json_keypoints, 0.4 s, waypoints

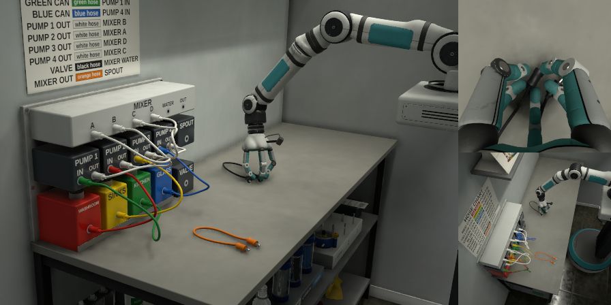R 642 38 18, -22 22 -95, 87 48 -9, 30, tips 0 -24 147, 25 -8 147, 14 20 147, -12 18 145, -20 -8 145. Base. Camera -110 1666 641, 45 -84 -29, -88 -48 3
{"arm": {"points": [668.3, 12.1, 131.8, 620.2, 26.5, 20.0, 663.8, 50.3, 15.4], "thumb": [0.0, -23.5, 146.8], "index": [25.3, -8.0, 146.9], "middle": [14.1, 19.5, 146.5], "ring": [-11.6, 17.8, 144.9], "little": [-19.9, -8.2, 144.9]}, "base": [0.0, 0.0, 0.000]}

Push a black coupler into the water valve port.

{"arm": {"points": [666.2, 12.8, 124.7, 624.9, 31.2, 12.3, 653.9, 47.0, 9.1], "thumb": [0.0, -14.1, 142.8], "index": [13.2, -4.5, 141.1], "middle": [6.1, 8.8, 140.6], "ring": [-6.8, 9.4, 141.2], "little": [-12.3, -3.4, 141.1]}, "base": [0.1, 0.0, 0.000]}
